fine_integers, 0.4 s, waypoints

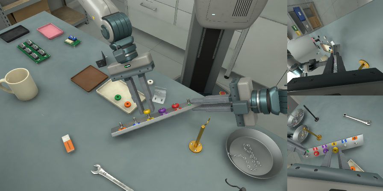R 617 -313 74, 43 37 -82, 6 -92 -39, 23. L 593 -158 83, -26 -82 -51, 50 34 -80, 11. Camera 1026 -280 617, -65 -7 -76, -10 99 0
61749,-31291,7353,-26704,384,-6197,2340,59298,-15809,8273,9140,25461,-15344,1057

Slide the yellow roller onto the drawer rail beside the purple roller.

61954,-31256,7153,-26708,484,-6206,36,59296,-15786,8336,9063,25408,-15313,0
